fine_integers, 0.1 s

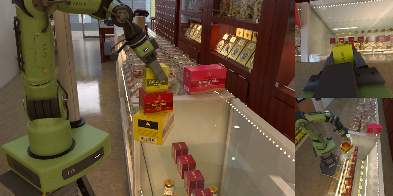R 245 288 222, 32 42 -85, 79 -61 0, 53. Camera 721 -406 463, -56 74 -36, 80 60 0
24494,28810,22193,-25222,-12376,-7205,5333

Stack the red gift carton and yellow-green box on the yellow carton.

24500,28802,22177,-25223,-12380,-7208,9333
